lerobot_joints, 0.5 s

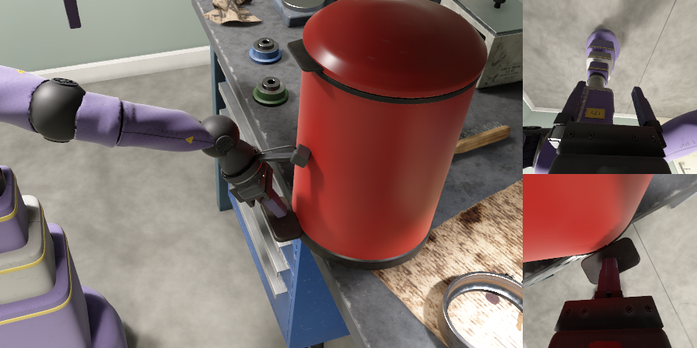R joints 92 42 -118 43 95 -39 29, 534 -374 67, 51 -20 -84, -36 -93 0, 0. L joints 126 7 -84 91 -58 98 -92, 273 -53 299, 0 0 -100, 0 -100 0, 68. Torso joints 403. Camera 291 -980 773, 24 68 -69, 95 -31 2
{"right_j1.pos": 92.4, "right_j2.pos": 41.9, "right_j3.pos": -118.4, "right_j4.pos": 43.5, "right_j5.pos": 95.0, "right_j6.pos": -39.0, "right_j7.pos": 29.4, "right_grip.pos": 0, "left_j1.pos": 125.8, "left_j2.pos": 6.9, "left_j3.pos": -84.1, "left_j4.pos": 91.3, "left_j5.pos": -57.8, "left_j6.pos": 97.9, "left_j7.pos": -91.6, "left_grip.pos": 100, "t1.pos": 402.8}

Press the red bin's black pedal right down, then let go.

{"right_j1.pos": 86.5, "right_j2.pos": 38.1, "right_j3.pos": -115.1, "right_j4.pos": 34.8, "right_j5.pos": 98.3, "right_j6.pos": -37.3, "right_j7.pos": 23.8, "right_grip.pos": 0, "left_j1.pos": 125.6, "left_j2.pos": 6.4, "left_j3.pos": -84.4, "left_j4.pos": 90.3, "left_j5.pos": -58.0, "left_j6.pos": 98.1, "left_j7.pos": -92.3, "left_grip.pos": 100, "t1.pos": 402.5}
